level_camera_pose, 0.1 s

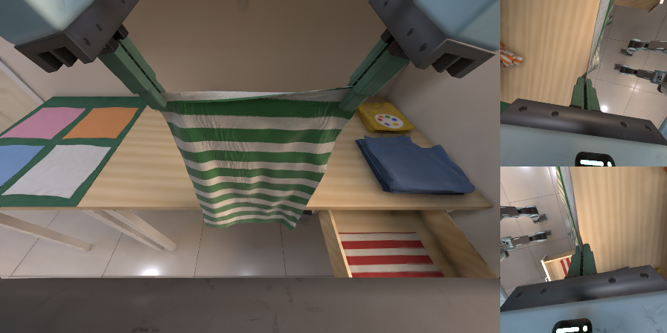R 131 115 206, -21 96 20, -1 -20 98, 2. L -125 114 209, 21 96 19, -1 19 -98, 2. Base. Head 0 52. Camera 1304, 0 78 62, 100 0 0
R533529301479596520499480598002 L469528302521596519499519402002 B500500500 E500500

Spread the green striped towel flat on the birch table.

R533537300479597516499483599002 L469536300520597515499515401000
